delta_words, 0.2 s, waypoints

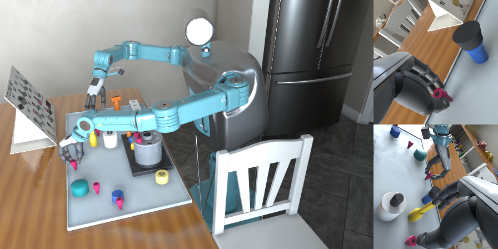R -392 642 1297, 0 100 0, -37 -1 -93, 60, tips 15 9 124, 21 84 125, 4 85 125. L -447 751 1058, 0 100 0, 98 0 -20, 19, tips 15 -29 125, 21 -63 125, 4 -63 126. Base. Camera 804, 0 49 87, 100 0 0

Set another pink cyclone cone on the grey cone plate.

R left 21 down 63 away 20 tipnear 1 tipleft 1 open 1t500500500i500500500m500500500 L up 18 cw 1 close 19t502478491i499515495m501508496 B499501500
